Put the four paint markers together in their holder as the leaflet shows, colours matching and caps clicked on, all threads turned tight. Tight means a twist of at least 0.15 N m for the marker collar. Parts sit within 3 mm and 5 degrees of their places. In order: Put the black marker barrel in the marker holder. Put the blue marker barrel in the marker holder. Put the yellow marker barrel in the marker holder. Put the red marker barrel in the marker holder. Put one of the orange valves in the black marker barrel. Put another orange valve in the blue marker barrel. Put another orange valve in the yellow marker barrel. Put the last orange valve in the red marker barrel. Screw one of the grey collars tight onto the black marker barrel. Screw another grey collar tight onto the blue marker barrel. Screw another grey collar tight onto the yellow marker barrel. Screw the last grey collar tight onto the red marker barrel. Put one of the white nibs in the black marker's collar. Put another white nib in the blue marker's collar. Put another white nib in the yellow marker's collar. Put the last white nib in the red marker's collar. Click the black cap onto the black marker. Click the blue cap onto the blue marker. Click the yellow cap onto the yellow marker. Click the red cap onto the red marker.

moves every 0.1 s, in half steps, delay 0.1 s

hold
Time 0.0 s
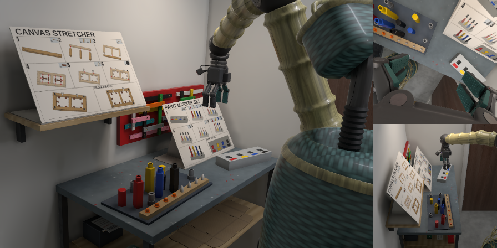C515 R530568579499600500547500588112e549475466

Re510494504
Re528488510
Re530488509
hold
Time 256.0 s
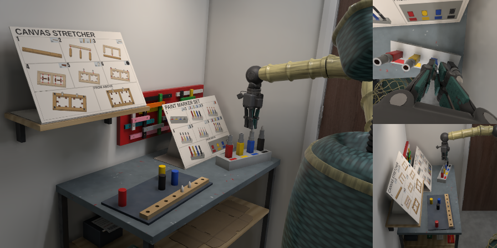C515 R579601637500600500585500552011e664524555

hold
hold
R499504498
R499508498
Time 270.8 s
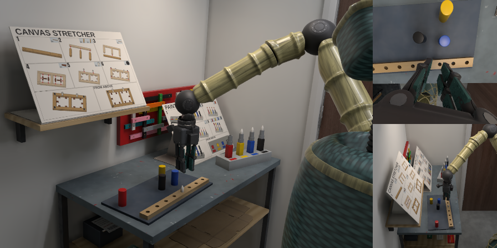C515 R500619536501600501582499557024e602501535

R493534488
R499522498
R500510500
hold
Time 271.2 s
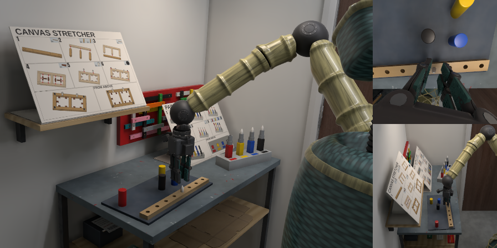C515 R498626534501600500582499557024e598502535

hold
hold
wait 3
R503510501
R503522503
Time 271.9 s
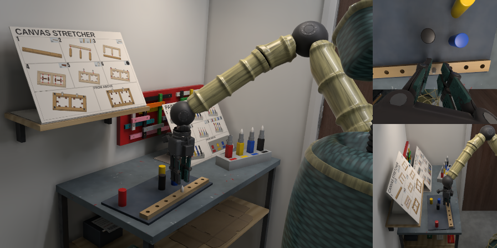C515 R498626534500600500582500557024e598502536

R503532501e492514512
R500532500
R500524500
R499514498
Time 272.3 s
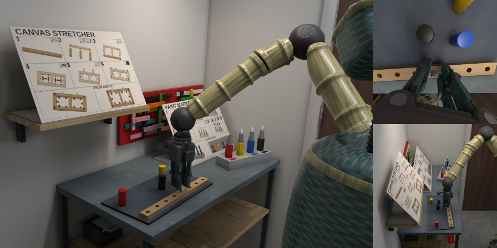C515 R499632534500600500582500557024e596505537

R499506498
R500502500
R500500500500498500476
hold
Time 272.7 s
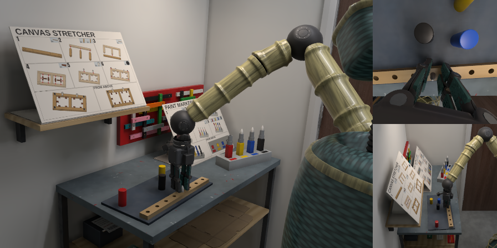C515 R499634534500600500582500557024e595505538

hold
hold
hold
hold
R500486500
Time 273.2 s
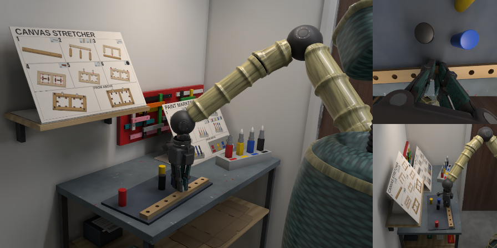C515 R499634534500600500582500557011e595505538

R500470500
R503450503
R508438514500502500500e540484499
R522436538
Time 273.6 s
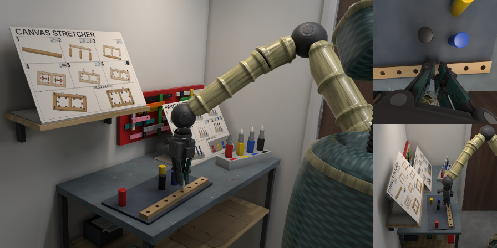C515 R500624535500600500582500557011e601502536

R538440562
R546448576500502500500e573498520
R549456582e570506523
R550462585e567508520
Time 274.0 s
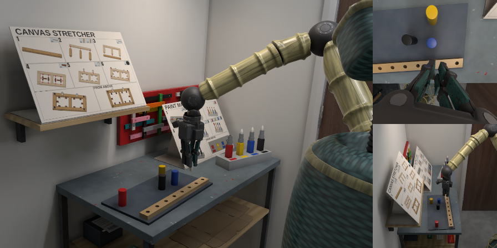C515 R509613551500600500583500556011e616502540

R553466587499502498500e563508517
R553466587e559510517
R550464585502502499500e556510516
R552466585e553512513
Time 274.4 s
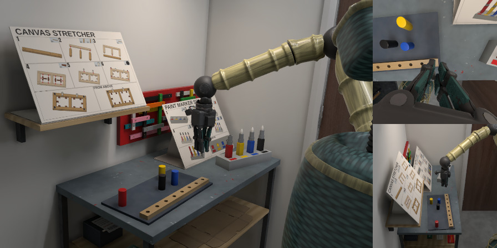C515 R520606567500600499583501555011e627503543

R552466585502502499500e550512512
R551464587e546514512
R551464587e541514509
R550466585500502500500e536514509
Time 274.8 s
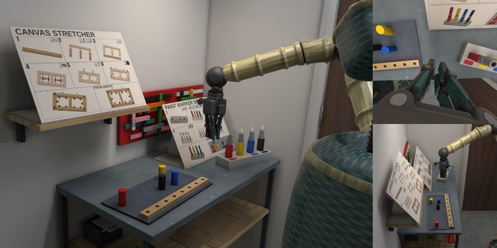C515 R533597588500600500584500554011e641507547

R552464585e532514511
R552466585501502497500e528514510
R549470584e522516511
R543480573e515516509
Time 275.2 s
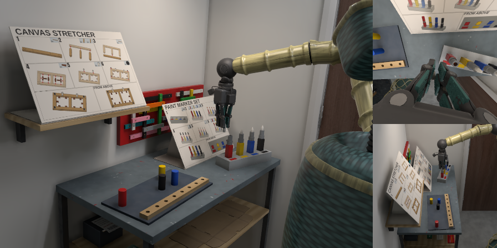C515 R545590607500600499585500553011e647511549

R536490561502502499500e513514510
R524508542
R514522523
R506526509
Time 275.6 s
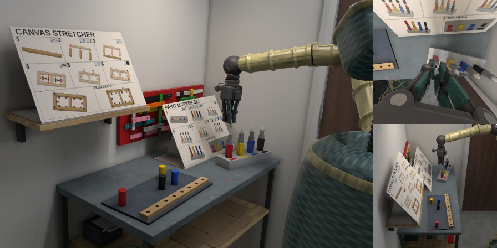C515 R550591616500600500585500552011e649513551

R501520502
R499510498
hold
hold
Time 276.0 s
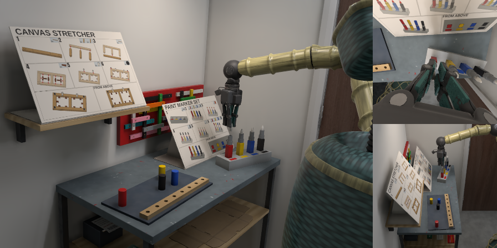C515 R551594617500600500585500552011e649515552

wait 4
R499508498
R499516498
R499524498
R500524500
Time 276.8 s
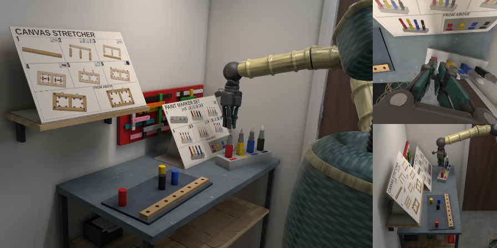C515 R551597617500600500585500552011e649515552

R500520500
R499512498
R499506498
hold
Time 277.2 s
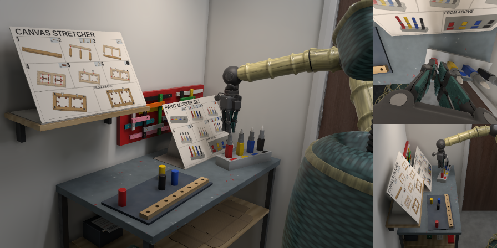C515 R551601617500600500585500552011e649516553

hold
hold
R500504500
R499508498
R499510498e504510505
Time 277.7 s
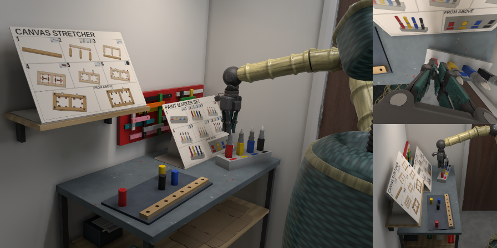C515 R551602617500600500585500552011e649516553

R499508498
R502506499
R499504498500500500513
hold
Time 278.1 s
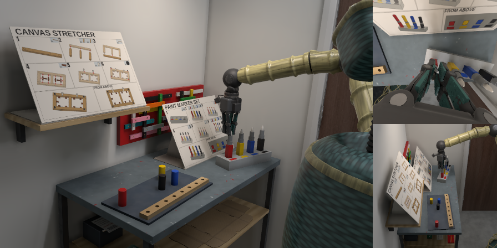C515 R551603617500600500585500552013e649518554

hold
hold
R500496500
R500484500
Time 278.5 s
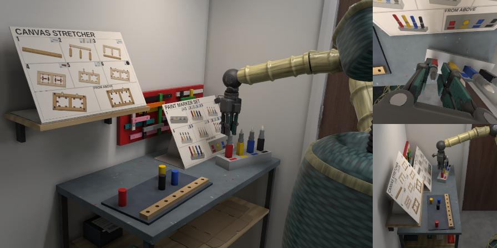C515 R551603617500600500585500552024e649518554

R499470498
R492452490
R484440481
R468452463500498500500e488478486
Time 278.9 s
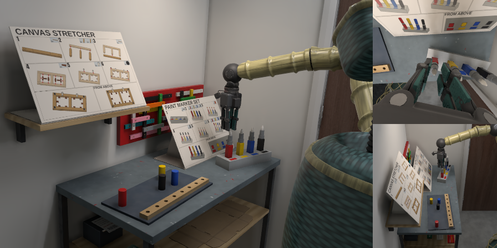C515 R549594615500600500585500552024e648514551

R451478444e477482490
R438504432e466482490
R433518426500498500518e457484490
R431524420e452484489
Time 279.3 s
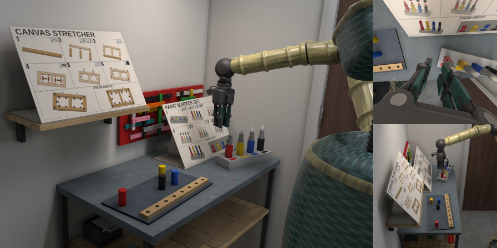C515 R537593602500600500584500554029e641510549

R431524420e451486490
R430524423e449488491
R430524423500498500500e446488490
R431524422e443488487
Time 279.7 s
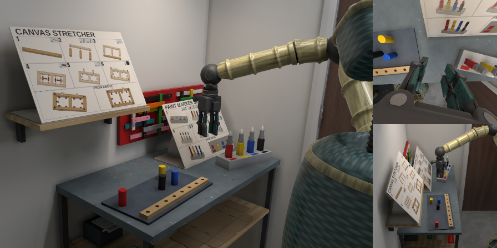C515 R521599585501600501584499554042e630507546

R431524422498498501500e440490486
R431524422e439492484
R431524422e439494484
R431522422501498502500e437496483
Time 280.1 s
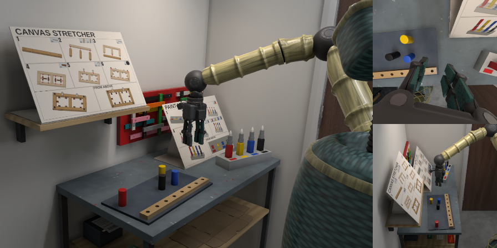C515 R506604568501600500583499555042e615505543

R432524424e433496480
R431524422e431498479
R432526424498498501500e430502477
R437530431e433506478
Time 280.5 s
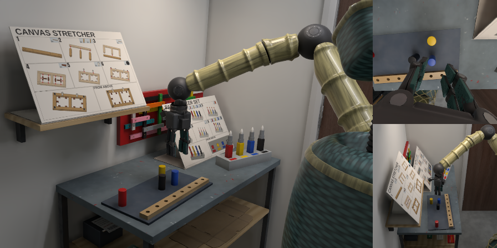C515 R493609554500600500583499556042e604504540

R445534438e439508482
R463538457501498502500e453512491
R479542476
R492534490
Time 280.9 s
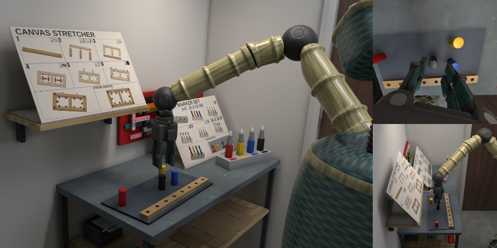C515 R482617542500600500582499557042e590506536

R499522498
R500510500
hold
R500500500
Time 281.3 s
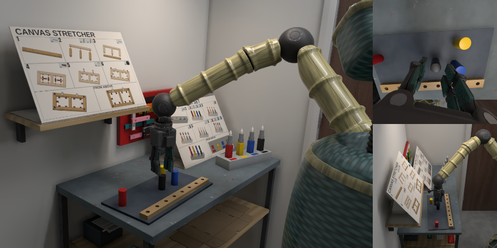C515 R482621542500600500582500557042e588507536

hold
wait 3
R503516501
R503532501
R503544501
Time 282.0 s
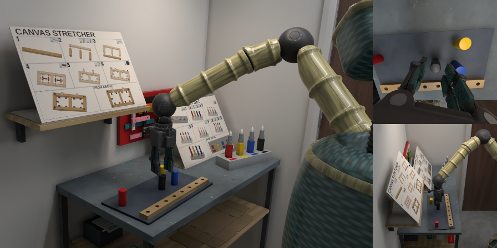C515 R482622542500600500582500557042e587508536

R502546499e486520512
R501538497
R499524498
R499510498500500500500
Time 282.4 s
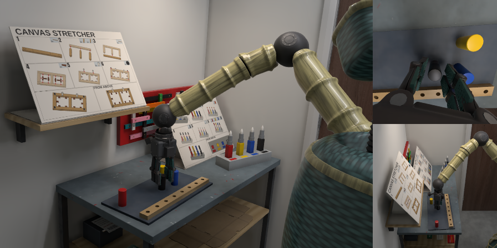C515 R482632542500600500582500557042e585511538

hold
R500498500500500500471
hold
hold
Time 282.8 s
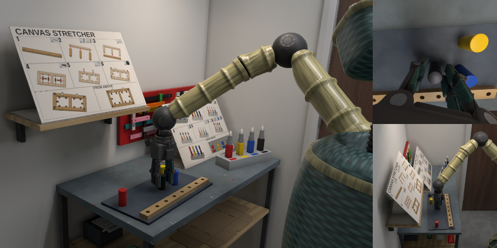C515 R482633542500600500582500557037e584512538

R500500500
hold
hold
R500486500
R500468500
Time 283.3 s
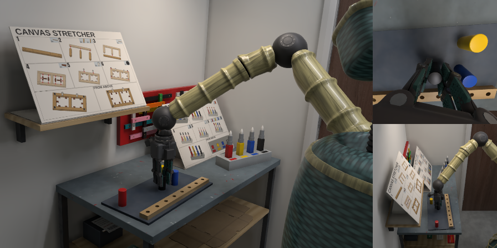C515 R482633542500600500582500557024e584512538

R504446505
R511432511e536478498
R532428530500502500500e557478507
R551434551e572480512
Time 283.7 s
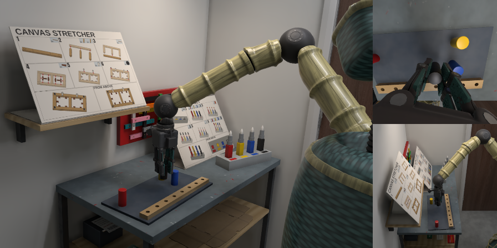C515 R484621544500600500582500557024e589508537

R564444562e578486518
R570454566e577490520
R572462570e577494518
R573468572499502498500e574498517
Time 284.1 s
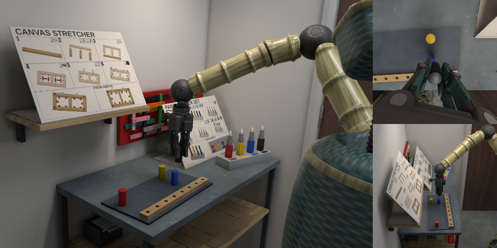C515 R501608560499600500582500557024e610504541

R573470572e574502517
R574470571e573504515
R574472571e571506514
R573470572502502499500e567506511
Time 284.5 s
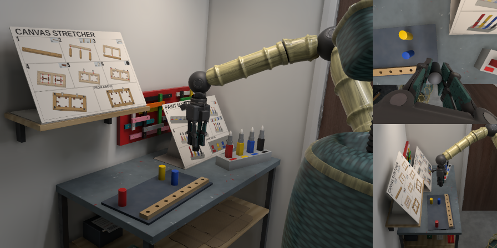C515 R517602575499600500583501556024e627505545

R573472574e565508510
R573472572e564510508
R574472571e559512508
R573470572e557512507
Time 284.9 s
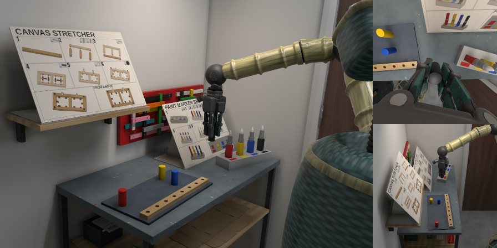C515 R532597589499600500583500555024e638507546

R573470572499502498500e554514506
R574472571e550514506
R573472572e549514504
R573470572e545516503
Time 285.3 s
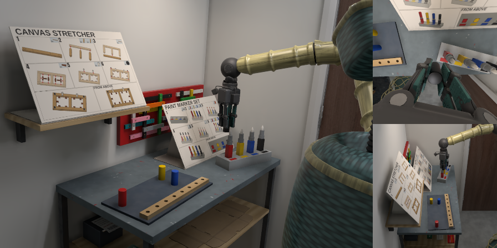C515 R550589607500600499584501554024e653511548

R572470570e540516503
R573470572502502499500e536516505
R573470572e532514504
R574470571e528514504
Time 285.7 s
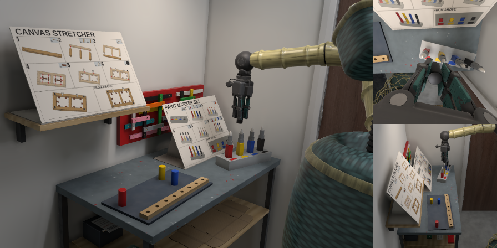C515 R567583622499600500584501553024e662515549

R573470572e522516506
R572472570e516516507
R572478570501502497500e512516508
R568488567e509518511
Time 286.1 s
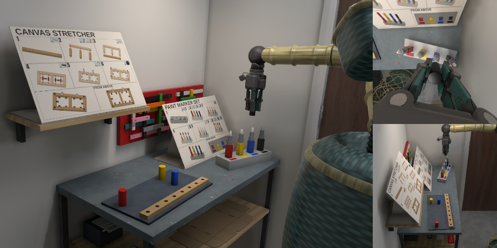C515 R581578636499600500585501553024e665518550

R556512557e510522513
R541536542
R522550523
R509550507
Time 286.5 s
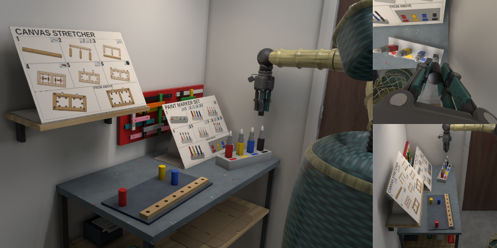C515 R593582647500600500585500553024e668523553

R502536499
R499522498
hold
R499502498
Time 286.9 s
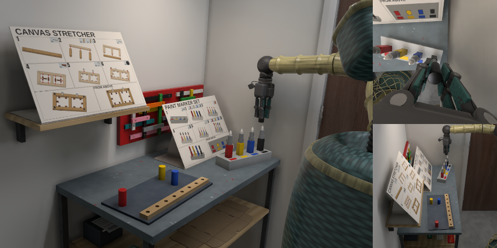C515 R594590647500600500585500553024e669525554

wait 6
R498498496
hold
hold
hold
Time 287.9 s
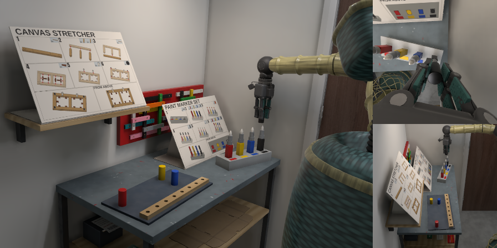C515 R594590647500600500585500553024e669525554

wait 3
R501504493
R505512487
R507520486
R506526489e520514501
R504532494
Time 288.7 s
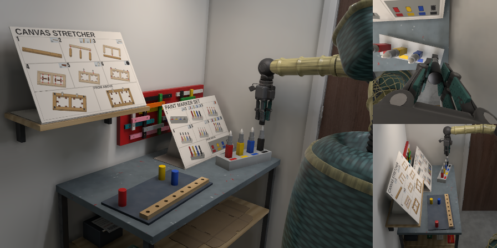C515 R595593645500600500585500553024e673526554

R503532497
R499524498
R499514498
R499506498
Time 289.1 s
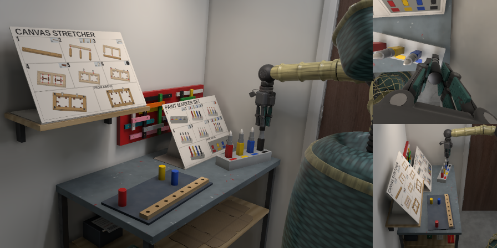C515 R595600644500600500585500553024e673528554

hold
hold
hold
R499508498
R499522498
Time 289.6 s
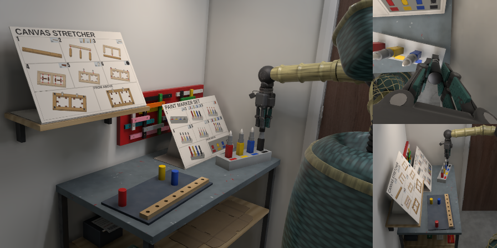C515 R595600644500600500585500553024e673528554

R499532498
R499532498
R499524498
R499524498
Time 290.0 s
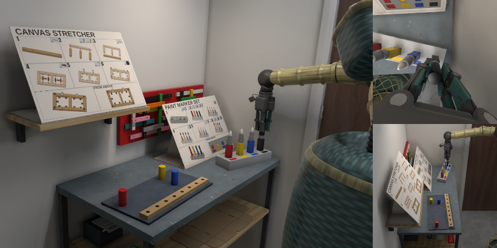C515 R595605644500600501585499553024e673529555

R500518500
R501510502e506512504
R500498500498502501500e505508502
R500486500
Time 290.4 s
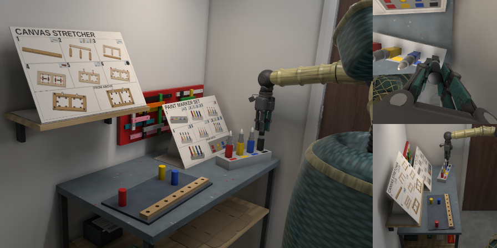C515 R595605644500600500585500553024e674530555

R499480498500500500500
R498482496
R499490498
hold
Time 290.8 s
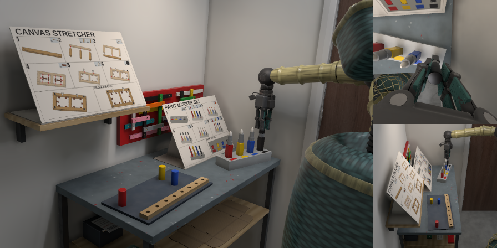C515 R595602644500600500585500552024e674529555

hold
hold
hold
hold
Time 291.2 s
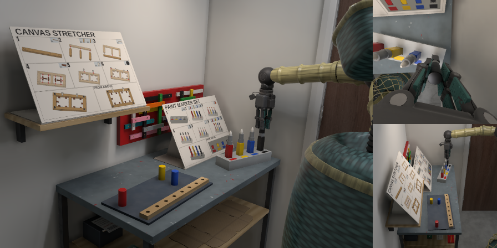C515 R595602645500600500585500552024e674529555

hold
R499504498
R498510496
R499512498
R499510498
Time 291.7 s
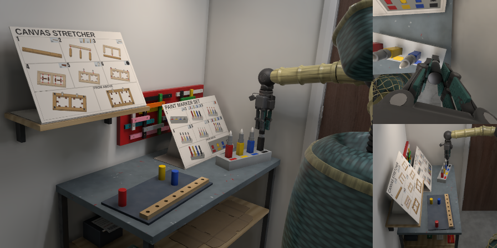C515 R595604644500600500585500552024e674529555

R499506498
R499502498500500500516
hold
hold
hold
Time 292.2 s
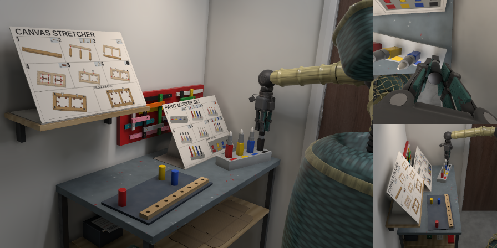C515 R595605644500600500585500552024e674530555

hold
hold
R497496499
R497484499
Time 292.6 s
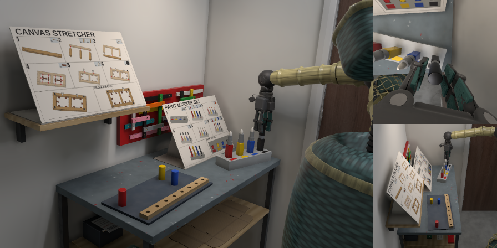C515 R595605644500600500585500552040e674530555

R499468498
R496442495e499484492
R489422489e495476487
R470424473e487468484
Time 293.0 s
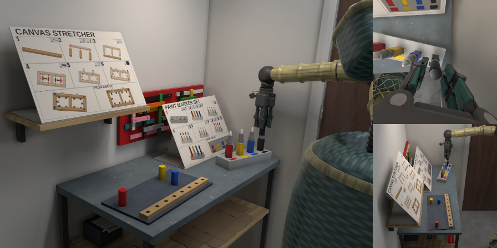C515 R595596644500600500585500552040e673526553

R451440453e482466483
R434462438500498500500e479468485
R424480430e476470488
R422498426e473474492
